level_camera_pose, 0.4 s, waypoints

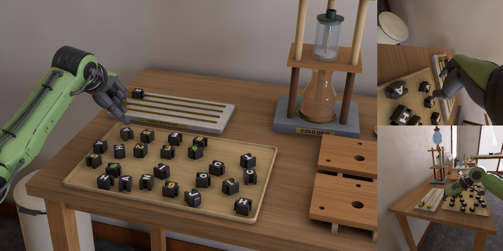R -153 534 1012, 53 84 12, -21 0 98, 25, tips 15 19 124, 15 75 126, 6 43 74, -10 40 66. Base. Camera 596, 0 49 87, 100 0 0
R462634503553584512479500598025t500500500i500500500m500500500r500500500 B500500500

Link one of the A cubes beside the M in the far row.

R462638499557581513478500597025t500499500r500500499
